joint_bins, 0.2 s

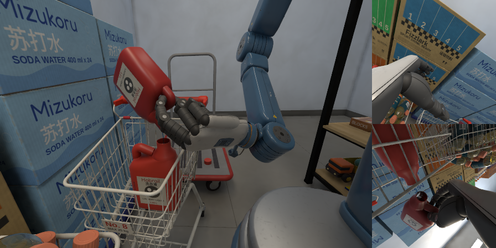R joints 15 23 -92 84 -98 -89 1, 489 -60 712, 70 -44 57, 61 78 -15, 14, tips 21 50 176, 33 88 177, 8 83 177, -14 61 79, -31 60 72. L joints -9 49 -6 142 26 -49 102, 594 204 1005, 41 -80 -44, -88 -48 5, 136, tips 21 15 175, 30 -148 177, 6 -149 178, -18 -150 173, -40 -147 146. Torso joints 376. Camera 418 355 810, 7 -93 -35, -100 -6 -3

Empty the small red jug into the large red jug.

128 128 128 128 128 128 128 0 128 128 128 128 128 128 128 128 128 128 128 128 128 128 128 128 128 128 128 128 128 128 255 128 128 128 128 128 128 128 128 128 128 128 128 128 128 128 128
